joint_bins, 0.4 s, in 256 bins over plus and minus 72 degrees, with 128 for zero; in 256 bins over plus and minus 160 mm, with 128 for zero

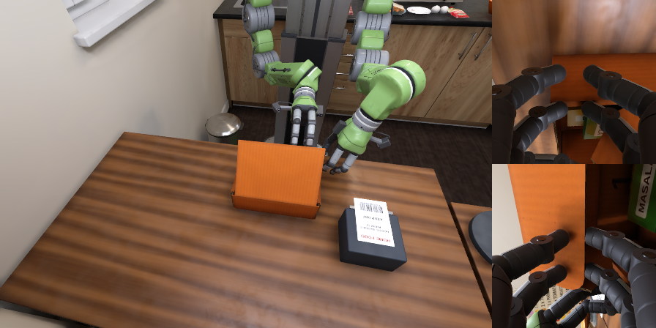R joints -41 -3 19 99 122 57 24, 593 77 153, 96 15 -23, -22 -3 -97, 11, tips 18 -11 146, 18 16 149, -18 16 150, -18 -15 147. L joints 4 7 55 56 144 142 -44, 580 157 90, 13 -31 -94, 99 15 8, 14, tips 18 15 147, 18 -15 147, -18 -13 145, -18 15 147. Torso joints 688. Base. Camera 1044 100 597, -60 -24 -76, -33 94 -4

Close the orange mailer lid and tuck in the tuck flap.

130 131 140 126 136 166 98 81 128 111 129 128 144 128 128 144 127 128 110 127 128 128 128 128 128 128 128 28 128 128 128 128 128 128 128 127 128 128 128 128 128 128 128 128
